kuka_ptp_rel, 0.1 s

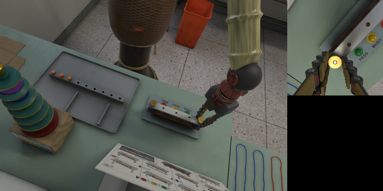R joints -24 47 26 61 0 46 85, 689 292 108, -1 0 -100, -88 -48 1, 26. Torso joints 340. Base. Camera 1016 -1 743, -53 8 -84, -6 99 13

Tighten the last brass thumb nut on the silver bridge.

PTP_REL {A1 0.04, A2 0.04, A3 -0.02, A4 -0.04, A5 0.02, A6 0.05, A7 4.13}
GRIP(1.1)
